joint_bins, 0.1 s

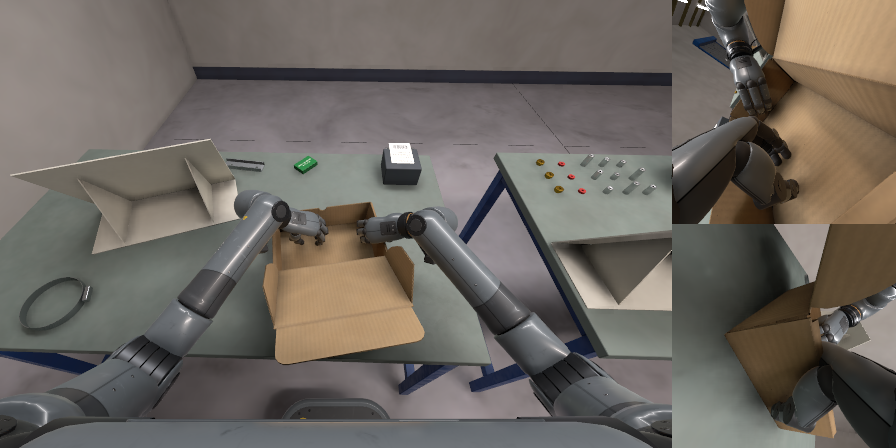R joints 13 28 -26 97 63 -52 -90, 579 -101 27, 59 13 -80, -16 99 5, 11, tips 14 26 123, 24 54 120, 6 53 121, -14 60 121. L joints 19 18 -25 92 50 -69 -60, 561 77 21, 22 0 -98, -12 99 -3, 30, tips 17 -24 123, 26 -70 124, 6 -70 125, -15 -70 121. Torso joints 692. Base. Head 0 52. Camera 117 1 660, 62 0 -78, 0 -100 0

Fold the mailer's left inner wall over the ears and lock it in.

127 128 126 131 118 130 135 0 128 128 128 128 128 128 128 128 128 128 128 128 128 128 128 128 128 128 128 85 128 128 128 128 128 128 128 128 128 128 128 128 128 128 128 128 128 128
